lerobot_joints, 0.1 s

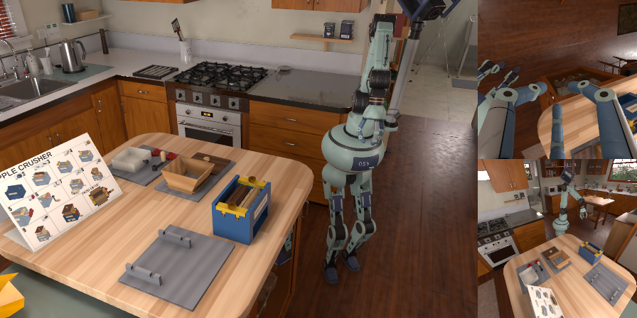R joints 27 -8 125 4 40 48, 354 -175 1142, 28 -14 -95, 19 -96 20, 40, tips 0 -28 146, 24 14 147, -25 14 147. Torso joints 306. Base. Camera 1575 -984 1845, -85 17 -50, 20 98 -1
{"j1.pos": 26.8, "j2.pos": -8.2, "j3.pos": 125.2, "j4.pos": 4.0, "j5.pos": 39.8, "j6.pos": 48.2, "grip.pos": 28, "thumb_x.pos": 0.0, "thumb_y.pos": -27.6, "thumb_z.pos": 146.1, "index_x.pos": 24.3, "index_y.pos": 13.9, "index_z.pos": 146.8, "middle_x.pos": -24.5, "middle_y.pos": 13.9, "middle_z.pos": 146.6, "t1.pos": 306.5, "forward.pos": 0.0, "left.pos": 0.0, "turn_left.pos": 0.0}

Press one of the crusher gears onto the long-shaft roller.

{"j1.pos": 26.3, "j2.pos": -7.5, "j3.pos": 124.7, "j4.pos": 3.7, "j5.pos": 39.8, "j6.pos": 48.9, "grip.pos": 28, "thumb_x.pos": 0.0, "thumb_y.pos": -27.8, "thumb_z.pos": 146.1, "index_x.pos": 24.2, "index_y.pos": 13.9, "index_z.pos": 146.9, "middle_x.pos": -24.6, "middle_y.pos": 13.5, "middle_z.pos": 146.5, "t1.pos": 306.7, "forward.pos": -16.9, "left.pos": -5.0, "turn_left.pos": 1.3}
